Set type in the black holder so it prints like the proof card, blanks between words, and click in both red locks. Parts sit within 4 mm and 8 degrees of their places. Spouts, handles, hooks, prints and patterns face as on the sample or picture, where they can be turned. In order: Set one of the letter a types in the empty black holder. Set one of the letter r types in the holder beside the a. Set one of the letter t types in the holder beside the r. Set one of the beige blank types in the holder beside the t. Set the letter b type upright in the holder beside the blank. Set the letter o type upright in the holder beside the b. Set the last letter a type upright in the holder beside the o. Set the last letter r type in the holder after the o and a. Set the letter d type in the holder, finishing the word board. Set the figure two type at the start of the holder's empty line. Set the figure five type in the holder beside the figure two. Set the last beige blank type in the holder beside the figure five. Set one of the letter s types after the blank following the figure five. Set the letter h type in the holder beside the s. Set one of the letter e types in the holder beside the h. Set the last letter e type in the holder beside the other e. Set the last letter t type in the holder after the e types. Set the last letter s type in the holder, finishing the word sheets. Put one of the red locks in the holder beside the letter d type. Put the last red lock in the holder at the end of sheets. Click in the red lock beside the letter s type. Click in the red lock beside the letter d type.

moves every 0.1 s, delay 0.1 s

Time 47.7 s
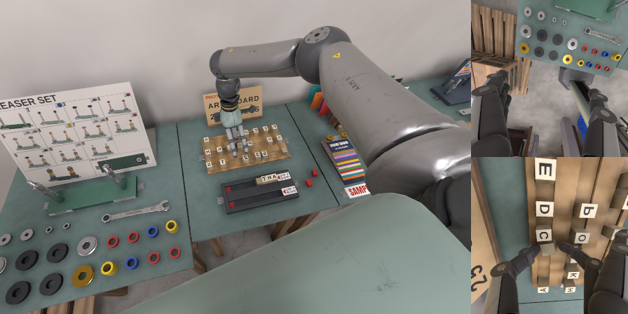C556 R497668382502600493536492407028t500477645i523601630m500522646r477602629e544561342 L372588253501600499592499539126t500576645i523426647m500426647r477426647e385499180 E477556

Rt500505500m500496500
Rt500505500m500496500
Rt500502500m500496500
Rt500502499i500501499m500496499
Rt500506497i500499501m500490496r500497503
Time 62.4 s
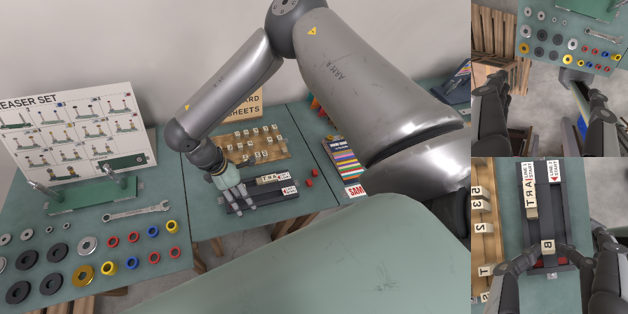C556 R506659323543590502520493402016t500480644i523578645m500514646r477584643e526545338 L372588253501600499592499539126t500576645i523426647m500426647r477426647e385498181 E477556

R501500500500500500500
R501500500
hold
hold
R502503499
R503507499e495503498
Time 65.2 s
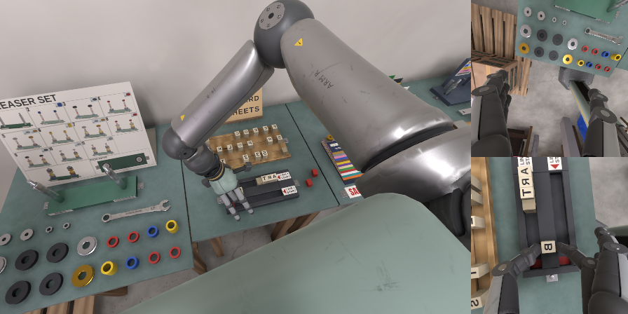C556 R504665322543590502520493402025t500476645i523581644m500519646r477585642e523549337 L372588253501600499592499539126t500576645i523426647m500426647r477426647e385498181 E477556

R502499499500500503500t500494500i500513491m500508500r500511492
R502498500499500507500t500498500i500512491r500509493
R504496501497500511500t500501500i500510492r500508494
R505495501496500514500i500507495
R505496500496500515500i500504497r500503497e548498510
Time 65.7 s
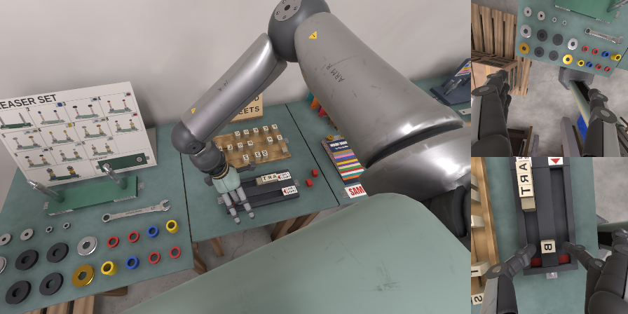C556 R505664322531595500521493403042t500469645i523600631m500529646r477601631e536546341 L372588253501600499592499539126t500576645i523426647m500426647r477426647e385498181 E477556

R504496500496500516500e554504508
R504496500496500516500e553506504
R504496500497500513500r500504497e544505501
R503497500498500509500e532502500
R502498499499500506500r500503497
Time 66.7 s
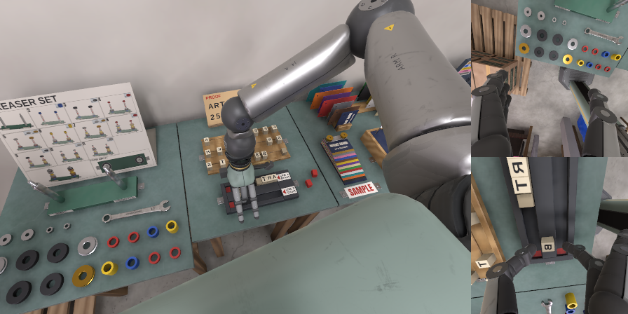C556 R505663322502600493524493403042t500469645i523603629m500529646r477603629e562548343 L372589253501600499592499539126t500576645i523426647m500426647r477426647e385499181 E477556

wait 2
R501501500500501500500t500501500m500499500
R500503500t500504500m500495500
R500503499500501500500
R501503500t500504500
R501502500500501501500t500504500m500495500
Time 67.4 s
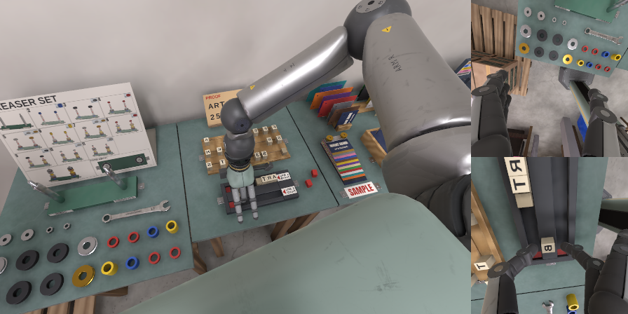C556 R505664322502600493522492403034t500473645i523603629m500525646r477603629e562549343 L372589253501600499592499539126t500576645i523426647m500426647r477426647e385499181 E477556

R501501499t500504500
Rt500504500m500496500
Rt500504500m500496500
R501500500t500504500m500496500
R501499500t500504500m500496500
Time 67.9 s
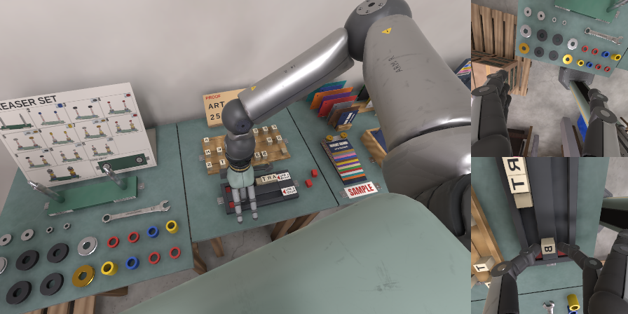C556 R505665322501600493522493403023t500478645i523603629m500519646r477603629e562549343 L372589253501600499592499539126t500576645i523426647m500426647r477426647e385499181 E477556

R501497499t500504500m500496500
R501493499t500504500m500496500
R501490500t500501500m500497499
R502488500t500504498i500498502m500491496r500496503
R505489503t500508497i500495505m500485494r500494505
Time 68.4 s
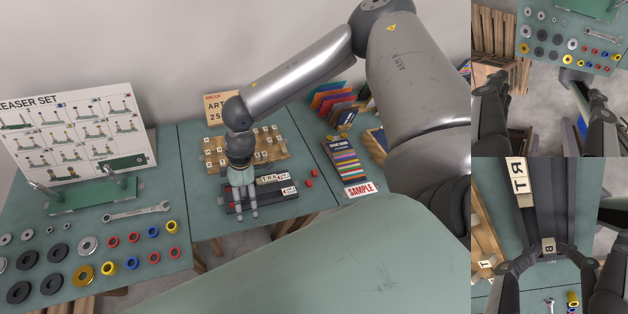C556 R505661322501600493522493403019t500480645i523602629m500516646r477602629e563547343 L372589253501600499592499539126t500576645i523426647m500426647r477426647e385499181 E477556

R510492507t500510496i500492507m500485494r500494505
R516495513500499500500i500493506r500494505
R522498516t500511497i500494505r500494505e526504496
R522501516500499500500i500494505r500493505e526509495
R519502514i500495504r500493504
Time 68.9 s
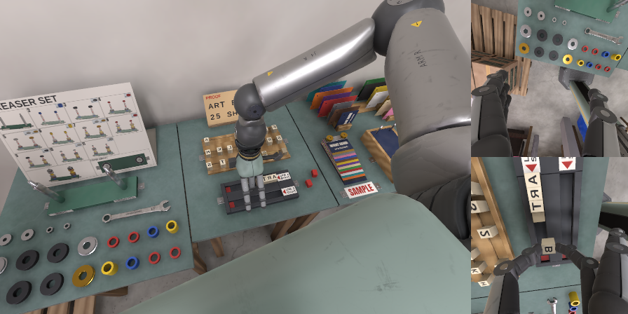C556 R513658329501600493523493403017t500481645i523593637m500515646r477593637e574546341 L372588253501600499592499539126t500576645i523426647m500426647r477426647e385498181 E477556

R512500509500499499500i500496503r500493504
R506499504t500510496r500493504
Rr500493504
R501500500r500493504
Rr500494503
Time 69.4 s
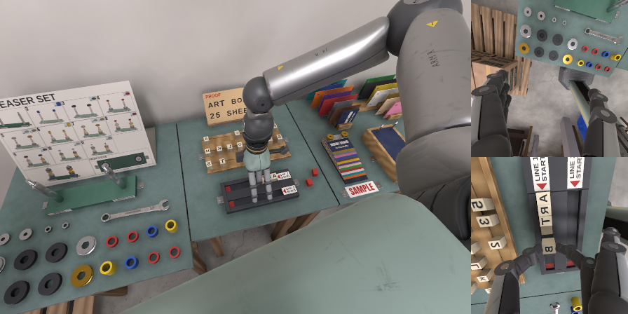C556 R517658332502600493524492403016t500481645i523589640m500515646r477583643e577546340 L372587253501600499592499539126t500576645i523426647m500426647r477426647e385498181 E477556

hold
Rr500497501
hold
hold
R500504500
R500508500
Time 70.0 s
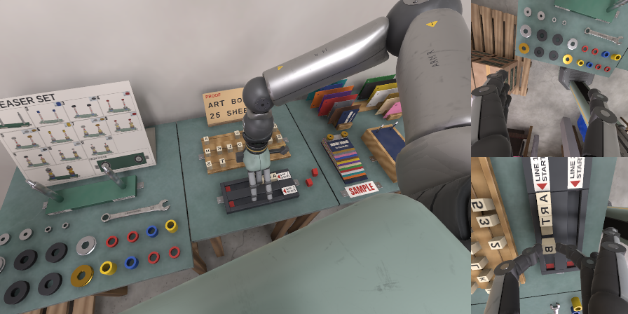C556 R516659332502600493524492403016t500481645i523589640m500515646r477578645e577546341 L372587253501600499592499539126t500576645i523426647m500426647r477426647e385498181 E477556

R501511500
R501511499500500501500
R500510499
R501508499e499510500
R502505500e501511499
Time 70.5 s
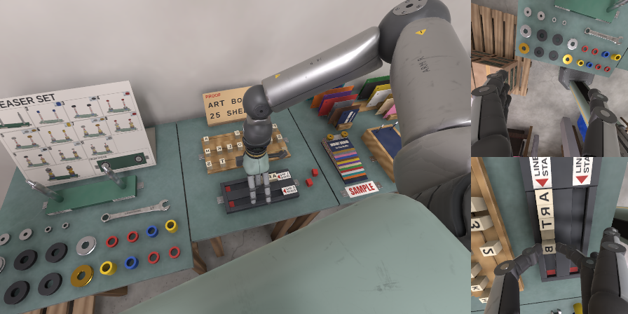C556 R516664332502600492524492403016t500481645i523589640m500515646r477578645e576551341 L372587253501600499592499539126t500576645i523426647m500426647r477426647e385498181 E477556

R503503500e505510499
R502501500
hold
R501500499
hold
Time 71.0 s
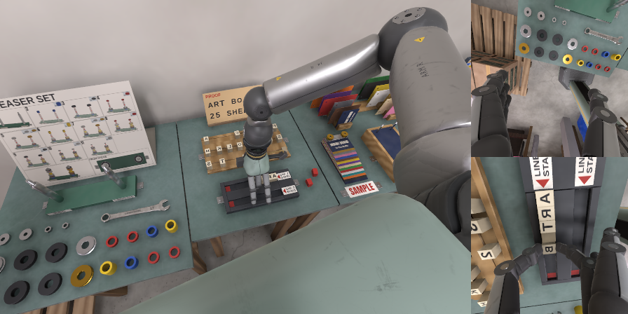C556 R517665333501600493524492403016t500481644i523589640m500516646r477578645e577553341 L372587253501600499592499539126t500576645i523426647m500426647r477426647e385498181 E477556

hold
hold
hold
R502500499
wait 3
Rt500505499m500493498
R502500500t500500501m500499500
Rt500499500m500501500
hold
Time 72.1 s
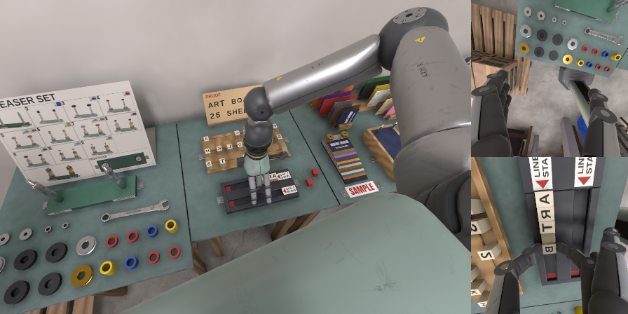C556 R517665333502600493524492403018t500480645i523589640m500517646r477578645e578553340 L372587253501600499592499539126t500576645i523426647m500426647r477426647e385498181 E477556

Rt500499499m500501499
Rt500499500
R501497499t500494500i500501499m500505500r500502499
R501494499t500489500i500507495m500510500r500512494
R500489499t500489500i500506496m500510501r500517491
R500487500t500493500i500512491r500516490
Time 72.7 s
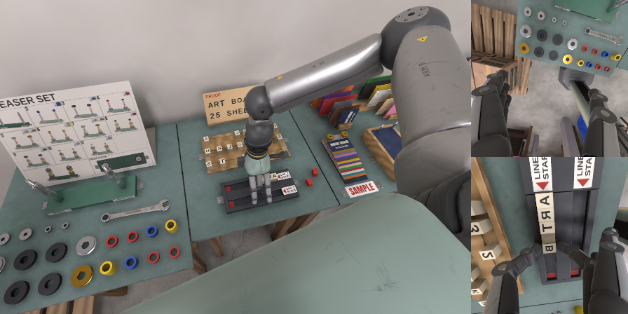C556 R517664333502600492524492403032t500474645i523591639m500524646r477584642e578552340 L372587253501600499592499539126t500576645i523426647m500426647r477426647e385498181 E477556

R499488505t500497500i500508494r500512491
R497492513r500508493
R493496525i500504496r500509492
R490498536
R488500543i500504496r500507494
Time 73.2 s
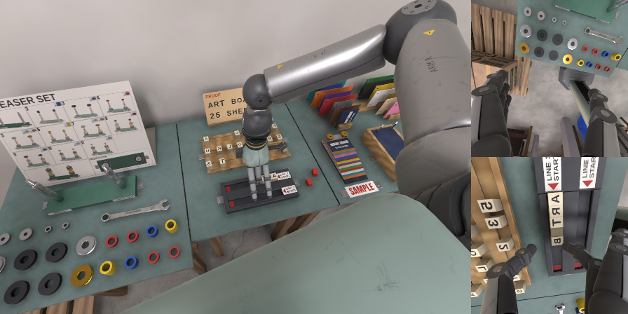C556 R515659341501600492524492403041t500469645i523599632m500528647r477598633e576550341 L372587253501600499592499539126t500576645i523426647m500426647r477426647e385498181 E477556

R487500547i500503498r500504496
R487500547r500504496e473499505
R488499543i500504496r500501499e472499504
R490499536e475501503
R494500525i500502498 L501499499
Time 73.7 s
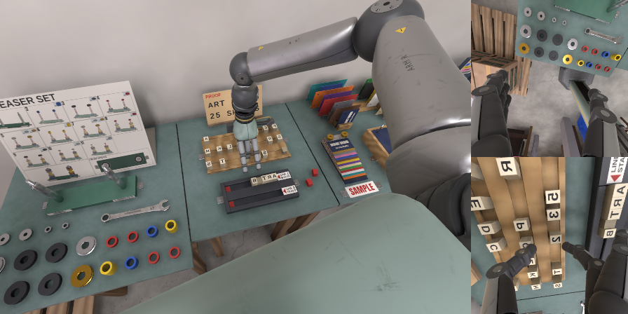C556 R508659363501600492524492403041t500469645i523601631m500528647r477603629e565549343 L372587253501600499592499539126t500576645i523426647m500426647r477426647e385498180 E477556

R496499516
R499499507
R501499502
hold
hold
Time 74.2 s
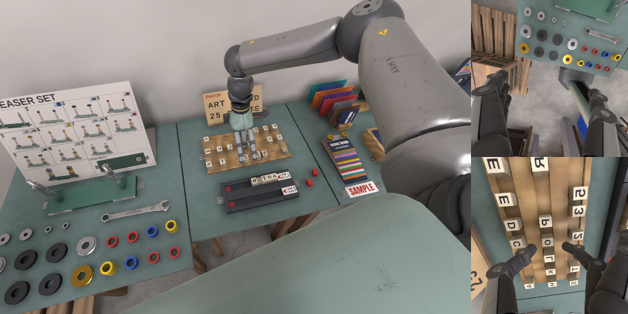C556 R506660371501600493524492403041t500469645i523603629m500528647r477603629e560550343 L372587253501600499592499539126t500576645i523426647m500426647r477426647e385498180 E477556

hold
hold
R501504499t500503500m500496500
R501509499t500505500m500495500
R501512499m500495500
R500512499t500505500m500495500
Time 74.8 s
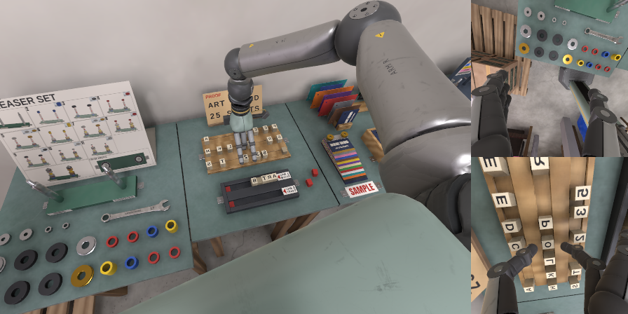C556 R506663371501600492524492403034t500473645i523603629m500524647r477603629e559553343 L372587253501600499592499539126t500576645i523426647m500426647r477426647e385498181 E477556

R500509499t500505500m500495500
R501505500m500495500
R502502500t500504500m500495500
Rt500504500m500495500
R501500499t500504500m500495500
